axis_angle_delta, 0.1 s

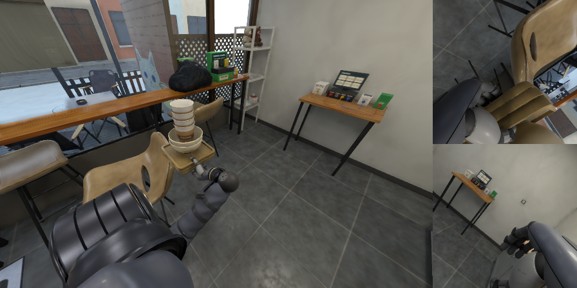R 477 -385 1219, 45 4 -89, 89 8 45, 46, tips 15 16 124, 21 77 126, 4 77 125, -13 78 122, -27 79 109. L 359 464 1053, 8 97 23, -1 -23 97, 38, tips 15 -31 122, 21 -84 125, 4 -84 124, -13 -84 121, -27 -81 109. Base. Head 45 38. Camera 113 63 1509, 56 56 -62, 71 -71 0

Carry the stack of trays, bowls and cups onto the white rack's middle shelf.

right position: -0.2 -0.1 0.0; rotation: 0.37 -0.93 -0.09 0.1; gripper: 4.6; thumb: 0.1 0.0 0.0; index: 0.0 0.0 0.0; middle: 0.0 0.0 0.0; little: 0.0 0.0 0.0
left position: -0.1 -0.1 0.4; rotation: 0.89 -0.46 0.04 2.0; gripper: 2.3; thumb: 0.3 -1.8 -0.6; index: 0.0 2.2 -0.4; middle: 0.1 1.4 -0.3; ring: 0.0 0.8 -0.1; little: 0.0 0.3 0.0
base: 0.8 0.0 1.6
